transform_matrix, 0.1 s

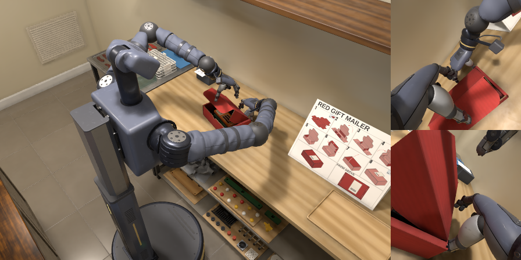R 654 -9 854, 6 26 -96, 21 94 26, 84, tips 15 -3 125, 24 96 125, 6 96 125, -10 40 66, -21 39 60. L 543 32 1003, -6 2 -100, -94 33 7, 93, tips 15 7 124, 24 -100 126, 6 -101 125, -10 -40 66, -21 -39 60. Base. Camera -295 -849 1975, 42 58 -70, 78 -62 -5
right matrix: -0.976 0.210 0.058 0.654 0.218 0.942 0.256 -0.009 -0.001 0.262 -0.965 0.854; gripper: 0.084; thumb: 0.015 -0.003 0.125; index: 0.024 0.096 0.125; middle: 0.006 0.096 0.125; ring: -0.010 0.040 0.066; little: -0.021 0.039 0.060
left matrix: -0.333 -0.941 -0.062 0.543 -0.943 0.333 0.021 0.032 0.000 0.065 -0.998 1.003; gripper: 0.093; thumb: 0.015 0.007 0.124; index: 0.024 -0.100 0.126; middle: 0.006 -0.101 0.125; ring: -0.010 -0.040 0.066; little: -0.021 -0.039 0.060
base: 0.000 0.000 0.000

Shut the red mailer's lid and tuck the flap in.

right matrix: -0.974 0.218 0.060 0.650 0.226 0.940 0.255 -0.007 -0.001 0.262 -0.965 0.854; gripper: 0.085; index: 0.024 0.097 0.125
left matrix: -0.325 -0.943 -0.071 0.542 -0.946 0.324 0.029 0.033 -0.005 0.077 -0.997 0.997; thumb: 0.015 0.008 0.124
